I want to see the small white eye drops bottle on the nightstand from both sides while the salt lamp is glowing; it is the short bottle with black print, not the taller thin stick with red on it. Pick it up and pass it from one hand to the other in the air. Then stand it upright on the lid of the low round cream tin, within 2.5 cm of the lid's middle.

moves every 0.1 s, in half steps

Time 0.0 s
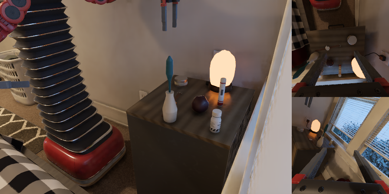C529 R417549364599507512514461409080e338539404 L525541480500600500557500582080e497479519

R500496503500500500484 L500498503
R514500505501500502500 L497500500496494505500
R536504508504502502500 L494502492493486513500
R567512512508502504500 L488504481487474523500
R598518516511502504500 L484506472481464535500
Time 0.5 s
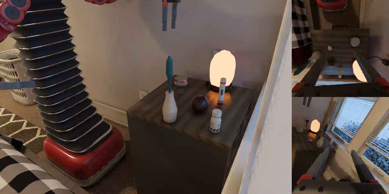C529 R423550365599508512514463408064e341539405 L524541478492600496550508587080e499479519

R621526516513504507500 L480504465476454541500
R636530519514504509500 L480504460472448546500e547524522
R643534522514506509500 L478504459472446549500
R645536525514506509500 L480502457471444550500
R645538522516506511500 L482502456471444550500e533534543
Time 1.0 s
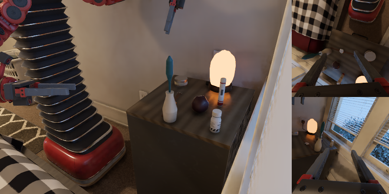C529 R447556368599511511514473405064e357539404 L521543470469591474514532594080e508484524

R647540524517506509500 L482500456471444550500
R648542525517506509500 L483498455471444550500
R649544524517508509500 L486496455471444550500
R648546525516506511500 L489496456471444550500
R649548527516506511500 L487498457471444550500
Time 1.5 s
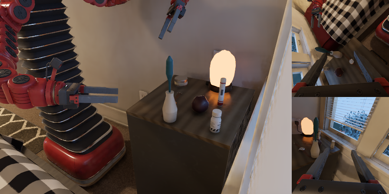C529 R480566373598517511513486402064e379542404 L517543460457568440461546580080e511495534

R642548525514506509500 L490498460471446548500
R633544522513508507500 L489496463474450545500
R610536519510506507500 L491494469476458538500
R587528514509506506500 L495494476480466530500
R559516508 L496494485487476520500
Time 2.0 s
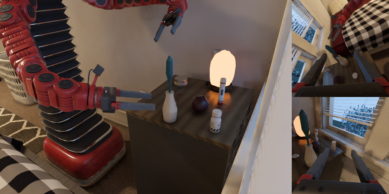C529 R503575377597520510511496401064e401545404 L516543453462545419428541556080e506509543

hold
hold
hold
L496498501
hold
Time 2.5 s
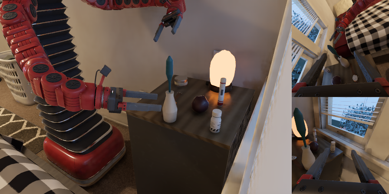C529 R506575377597521509510496401064e406545405 L516543452465542417424539552080e504511544

R498498504
L498498501
L496496501
hold
hold
L496498501
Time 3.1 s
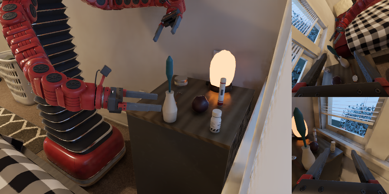C529 R506576377597521509510496401064e405545405 L516543452464542417424539552080e504511544

hold
hold
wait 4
R498494501 L498496501
Re501498494 Le504504499
hold
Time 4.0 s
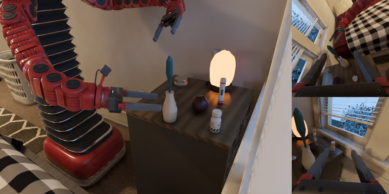C529 R506575377597521509510496401064e405545405 L515543452464542417424539552080e504511544

Re496502495 Le504510499
Re495504494 Le504512499
Re495506494 Le504516499
Re495506494 Le504516499
Re495504494 Le504516499
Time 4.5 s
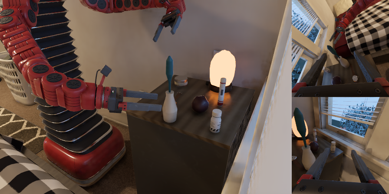C529 R506576377597521509510496401064e404545404 L516543452465543417424539552080e504513544

R497494500e494506492 L497496502e504518499
Re495506494 Le506520501
Re495508494 Le506520501
Re495508494 L500494503e506520498
Re495510494 Le507522500
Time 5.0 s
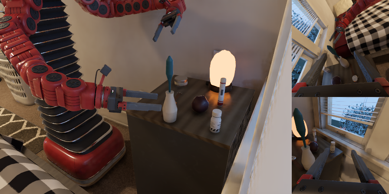C529 R506575377597521508509496401064e402546403 L515543452465543417424539552080e505517545

Re495510494 Le508524497
Re495512494 Le508526497
Re496514495 Le508526497
Re498514497 Le505522496
Re496512495 Le508522497
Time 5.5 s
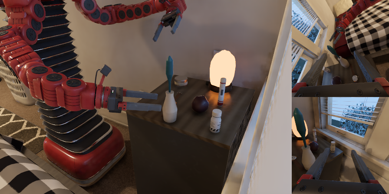C529 R506575377597521509510496401064e401549402 L515543452465543417424539552080e506521545

Re498514497 L498498501e508524497
Re498516497 Le506524495
Re498518497 Le508524494
Re499516498 Le508522494
Re499518498 Le506520495
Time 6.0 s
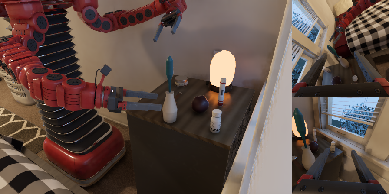C529 R506575377597521509510496401064e400551402 L516543452465543417424539552080e507525545

Re499518498 Le506520495
Re499518498 Le505518494
Re502518499 Le505518494
Re502520499 Le505516494
Re502518499 Le504514492
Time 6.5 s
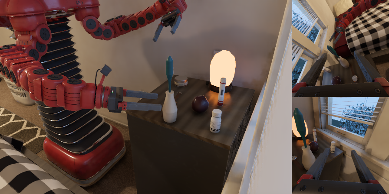C529 R506575377597521509510496401064e399555401 L515543452465543417424539552080e508529544

Re502518499 Le504514492
R497498502e502520499 Le504520489
Re502520499 Le504524489
Re503520500 Le506526488
Re504518499 Le507526487
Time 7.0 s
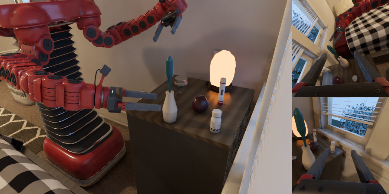C529 R506575377597521509510496401064e399558401 L515543452465542417424539552080e508533542

Re504516499 Le506524485
R500498503e504514499 Le506524485
Re504514499 Le505522486
Re504512499 Le505520486
Re504512499 Le503520485
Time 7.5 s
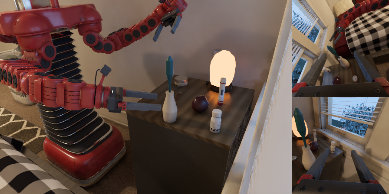C529 R506575377597521509510496401064e399560402 L515542452465542417424540552080e509537540

Re504512499 L498500501e502516486
Le500514487
hold
R498498501e504506499 Le503510490
Re504506499 L498500501e501510492
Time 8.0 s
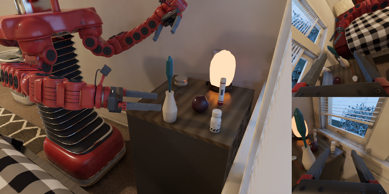C529 R506575377597521509510496401064e399562402 L515542452465542417424540552080e509540538

L498502501
hold
hold
hold
hold
R516512511e520518500
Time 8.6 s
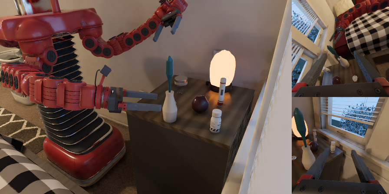C529 R506575377597521509510496401064e399562402 L515543452465542417424539552080e510541537

R539526521e534542504
R567546535501498502500e560562509 Le500500497
R588560543e581570516 Le500498500
R603568549503500500500
R611568549503500500500
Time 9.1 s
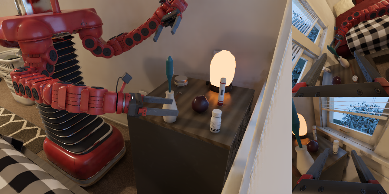C529 R521586384597522510511498401064e410572403 L515543452465542417424539552080e510541537

R611562546503500500500
R607554541503500500500
R591540533503500500500
R571524524
R544510514
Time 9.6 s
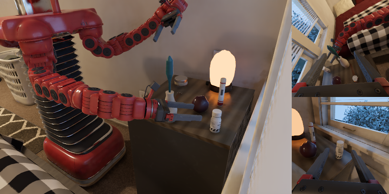C529 R540595391597522512512500401064e429579408 L516543452465542417424539552080e510541537

hold
hold
R500498500
hold
R498498501
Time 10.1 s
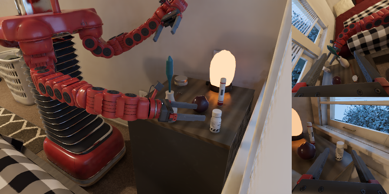C529 R542596391597522512512500401064e432579410 L516543452465542417424539552080e510541538

hold
hold
R497496502
R495496504
R494494502
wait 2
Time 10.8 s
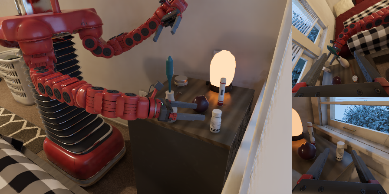C529 R541595391597522511512500401064e432579410 L515543452464542417424539552080e510541537

hold
hold
hold
R515502506500506500500
R534506509502512499500
R550510512502518499500
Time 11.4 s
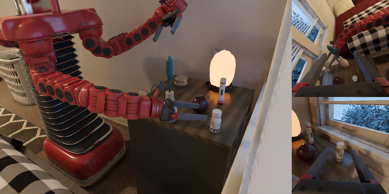C529 R543596392597522510510500400064e433579411 L515543452465542417424539552080e510541537

R556512510500522497500
R554510509499522498500
R551508504499520498500
R545504503499518498500
R538502501499516498500
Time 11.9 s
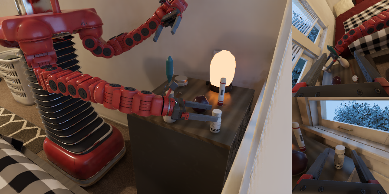C529 R554599393598521497497500400064e443580418 L516543452465542417424539552080e510541537

R531502501499514498500
R524500502500512500500
R514500499
hold
hold
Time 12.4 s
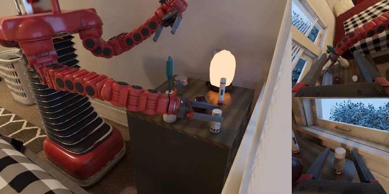C529 R559600393597521491490500400064e448580423 L516543452465542417424539552080e510541537

R497496502500502500460
R496496501500502500460
R496496501500500500460
R497496502500500500460
R497498502500500500460
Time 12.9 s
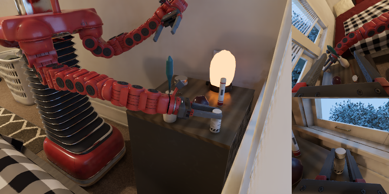C529 R559600393597521490490500401030e449579423 L516543452465542417424539552080e510541538

R497496502499500498470
hold
hold
R496498501500500500500
hold
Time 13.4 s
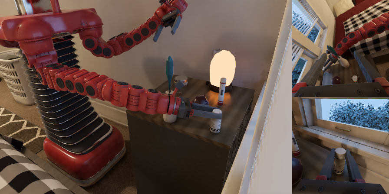C529 R559600393597521490490500401029e449580423 L515543452464542417424539552080e510541537

hold
hold
R483482491 L494512502498498501480
R466464478500498500500 L487526503498494504500
R436444466499492498500 L480544503496492508500
R412436464499484498500 L475552504496490511500
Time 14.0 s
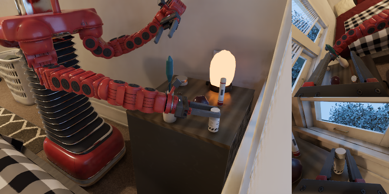C529 R557597390597521490490500401029e445576420 L515546452466542416423539551060e510548538

R390438471496474498500 L472556503495488514500
R378442482496468498500 L474556502495488514500
R369446500495460496500 L476554501494488515500
R366448512495456496500 L477552500495488514500
R364454526494452495500 L479548499497488515500
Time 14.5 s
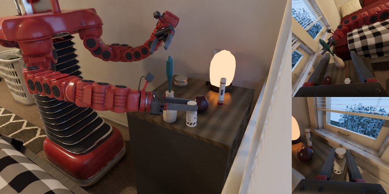C529 R536586386598519506506497400029e423572407 L510557452470536412416534542060e508570537

R366460539492448496500 L482544496497488515500
R372464553494448495500 L482540493497488515500
R380468567493448498500 L486536491495488514500
R389466582492448496500 L486532491495488514500
R397466596493448498500 L487530490495488514500
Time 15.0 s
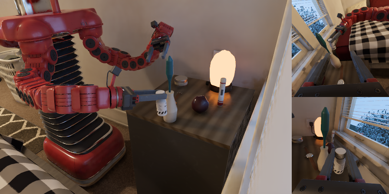C529 R509577396591518538540491409029e407575399 L506566451476530408409526532060e502586532

R415464613495450496500 L489526489497486512500
R435464625495452496500 L490524487497486512500
R464460634495460496500 L492518486497486512500
R487456638496466498500 L493514488497488512500
R510458631497476500500 L495510486497490512500
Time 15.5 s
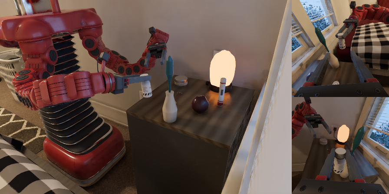C529 R497571417578518560562487423029e405576401 L505571449482526405405519524060e496595527

R524458623497482500500 L496506488497492510500
R529464601 L497502490498494507500
R530470578e538494536 L497500492499494506500
R521480550 L499500496498496504500
R511488524
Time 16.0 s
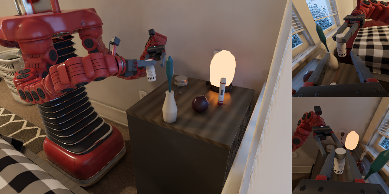C529 R503564439572520567570486430029e412573409 L504572446486524404403513518060e493598525

hold
R500496503502500499500
hold
L498498501
hold
hold
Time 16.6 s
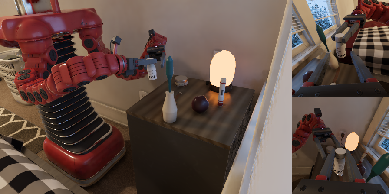C529 R503563440572519567569486429029e413573410 L504572446486523404402513518060e492598525

R501498502 L500496503
hold
hold
R500498503
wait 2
L496502485502500499500
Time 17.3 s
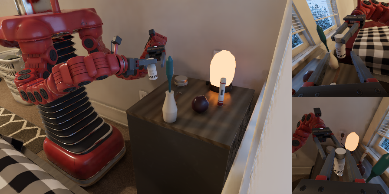C529 R503563440572519567569486429029e413573410 L504572446486523404402513518060e493598525

L494506469
L490510454503500498500
L491510452
L490510454
L491508459
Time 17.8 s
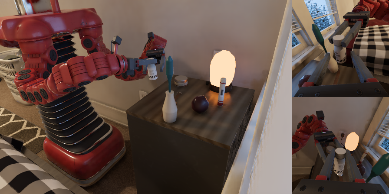C529 R503563440572519567569486429029e413573410 L503574438486525404403514518060e491598519

L493506468502498499500
L493504475
L496502485
L497500492
hold
